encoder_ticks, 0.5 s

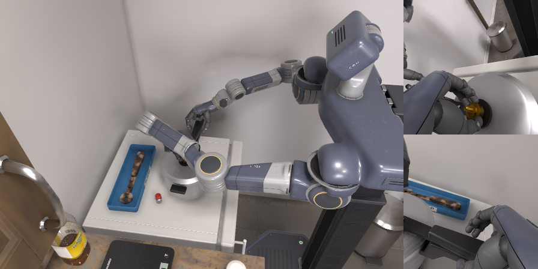R joints 79 70 -98 113 47 -44 56, 502 -231 1004, 19 35 -92, 98 -11 17, 44, tips 15 17 125, 23 76 125, 7 76 125, -10 40 66, -21 39 60. L joints -8 84 -80 26 114 -101 -108, 519 -52 1016, 1 -1 -100, 82 57 0, 21, tips 16 -29 124, 24 -64 125, 7 -66 125, -10 -43 56, -22 -42 51. Torso joints 639. Base. Camera 313 735 1894, 13 -72 -68, -99 -15 -2
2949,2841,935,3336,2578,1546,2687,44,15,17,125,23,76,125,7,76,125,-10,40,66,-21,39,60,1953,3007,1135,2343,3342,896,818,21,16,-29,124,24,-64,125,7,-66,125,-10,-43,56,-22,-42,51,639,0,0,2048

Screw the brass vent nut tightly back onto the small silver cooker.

2950,2841,935,3337,2580,1547,2686,44,15,17,125,23,76,126,7,76,125,-10,40,65,-21,39,59,1932,3010,1134,2311,3339,877,793,6,14,-43,120,23,-57,123,6,-61,123,-10,-42,56,-22,-42,51,639,0,0,2048
